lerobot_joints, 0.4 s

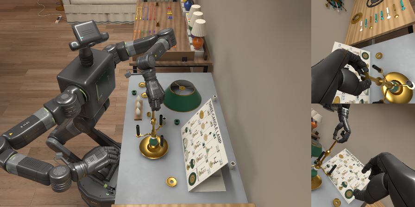R joints 96 113 -90 113 164 -58 -80, 323 -373 341, 36 54 -76, 42 64 65, 28, tips 15 17 124, 15 76 126, 7 44 74, -10 41 66, -21 39 59. L joints 111 26 -83 120 81 -72 55, 372 -34 341, -1 1 -100, -72 70 1, 16, tips 18 -32 124, 24 -63 125, 6 -63 125, -10 -40 63, -21 -39 57. Torso joints 259. Base. Camera 681 -864 1197, -24 69 -69, 94 33 0
{"right_j1.pos": 95.7, "right_j2.pos": 113.0, "right_j3.pos": -90.1, "right_j4.pos": 113.2, "right_j5.pos": 163.9, "right_j6.pos": -57.8, "right_j7.pos": -79.9, "right_grip.pos": 29, "right_thumb_x.pos": 15.3, "right_thumb_y.pos": 17.3, "right_thumb_z.pos": 124.4, "right_index_x.pos": 14.9, "right_index_y.pos": 75.8, "right_index_z.pos": 125.6, "right_middle_x.pos": 6.6, "right_middle_y.pos": 43.8, "right_middle_z.pos": 73.8, "right_ring_x.pos": -9.8, "right_ring_y.pos": 40.7, "right_ring_z.pos": 65.7, "right_little_x.pos": -21.2, "right_little_y.pos": 39.3, "right_little_z.pos": 59.3, "left_j1.pos": 110.8, "left_j2.pos": 26.5, "left_j3.pos": -83.3, "left_j4.pos": 120.2, "left_j5.pos": 81.1, "left_j6.pos": -71.9, "left_j7.pos": 54.7, "left_grip.pos": 16, "left_thumb_x.pos": 17.5, "left_thumb_y.pos": -32.2, "left_thumb_z.pos": 124.1, "left_index_x.pos": 23.6, "left_index_y.pos": -62.7, "left_index_z.pos": 124.8, "left_middle_x.pos": 5.8, "left_middle_y.pos": -63.1, "left_middle_z.pos": 125.5, "left_ring_x.pos": -9.6, "left_ring_y.pos": -40.0, "left_ring_z.pos": 62.9, "left_little_x.pos": -20.9, "left_little_y.pos": -39.4, "left_little_z.pos": 56.8, "t1.pos": 259.1, "forward.pos": 0.0, "left.pos": 0.0, "turn_left.pos": 0.0}

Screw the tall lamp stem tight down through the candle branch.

{"right_j1.pos": 95.7, "right_j2.pos": 112.9, "right_j3.pos": -90.3, "right_j4.pos": 113.0, "right_j5.pos": 164.0, "right_j6.pos": -57.9, "right_j7.pos": -80.1, "right_grip.pos": 28, "right_thumb_x.pos": 15.1, "right_thumb_y.pos": 17.1, "right_thumb_z.pos": 124.4, "right_index_x.pos": 14.9, "right_index_y.pos": 75.9, "right_index_z.pos": 125.6, "right_middle_x.pos": 6.6, "right_middle_y.pos": 43.4, "right_middle_z.pos": 73.1, "right_ring_x.pos": -9.8, "right_ring_y.pos": 40.7, "right_ring_z.pos": 65.8, "right_little_x.pos": -20.9, "right_little_y.pos": 39.4, "right_little_z.pos": 59.4, "left_j1.pos": 98.7, "left_j2.pos": 27.0, "left_j3.pos": -73.5, "left_j4.pos": 107.0, "left_j5.pos": 104.8, "left_j6.pos": -69.9, "left_j7.pos": -7.7, "left_grip.pos": 1, "left_thumb_x.pos": 14.5, "left_thumb_y.pos": -47.0, "left_thumb_z.pos": 119.1, "left_index_x.pos": 22.8, "left_index_y.pos": -55.7, "left_index_z.pos": 122.7, "left_middle_x.pos": 5.7, "left_middle_y.pos": -53.1, "left_middle_z.pos": 121.5, "left_ring_x.pos": -9.6, "left_ring_y.pos": -40.1, "left_ring_z.pos": 58.9, "left_little_x.pos": -21.0, "left_little_y.pos": -40.5, "left_little_z.pos": 53.6, "t1.pos": 259.6, "forward.pos": 0.1, "left.pos": 0.0, "turn_left.pos": 0.0}
